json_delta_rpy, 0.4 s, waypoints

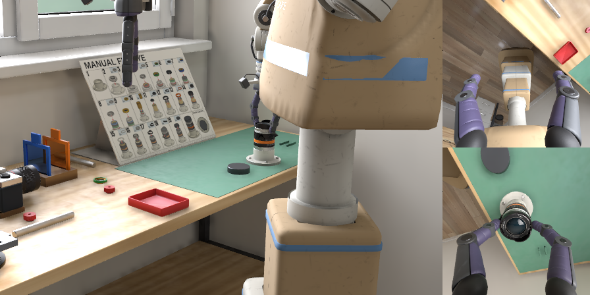R 30 -673 102, -1 0 -100, 49 -87 -1, 53, tips 0 -35 146, 0 34 147. L 347 -13 351, 0 0 -100, 0 -100 0, 126, tips 0 75 146, 0 -74 147. Base. Camera 260 1179 546, -6 -96 -26, -100 5 3

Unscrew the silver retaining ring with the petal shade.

{"right": {"position": {"x": -0.7, "y": -0.4, "z": -0.1}, "rotation": {"roll": 0.0, "pitch": -0.1, "yaw": 24.0}, "grip": 0.29, "thumb": {"thumb_x": 0.0, "thumb_y": 10.0, "thumb_z": -2.0}, "index": {"index_x": 0.0, "index_y": -14.3, "index_z": -3.0}}, "left": {"position": {"x": -0.5, "y": -0.4, "z": -0.3}, "rotation": {"roll": -0.1, "pitch": -0.1, "yaw": 0.0}}, "base": {"forward": 0.6, "left": 0.4, "turn_left": 0.0}}
